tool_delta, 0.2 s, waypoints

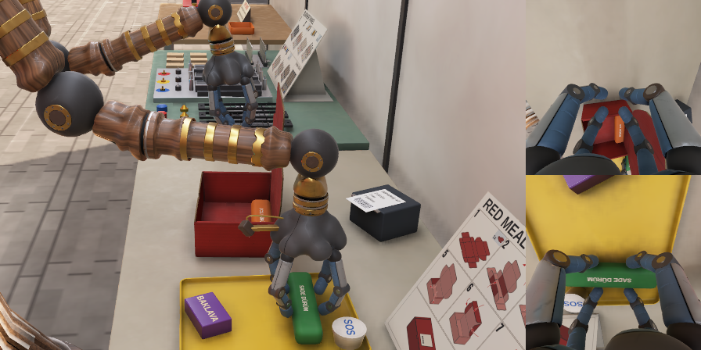R 96 668 955, 0 100 0, 65 0 76, 75, tips 0 -50 178, 45 -1 179, -1 45 179, -43 0 179. L -49 528 1515, 21 98 0, 68 -15 72, 36, tips 0 28 179, 28 0 179, 0 -28 179, -28 0 179. Base. Camera 705, 1 41 91, 100 -3 0

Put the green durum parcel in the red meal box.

R500499468500500500480t500508498i486501496m501490496r510500496 L500500500500500500501t500500500i500500500m500500500r500500500 B500500500
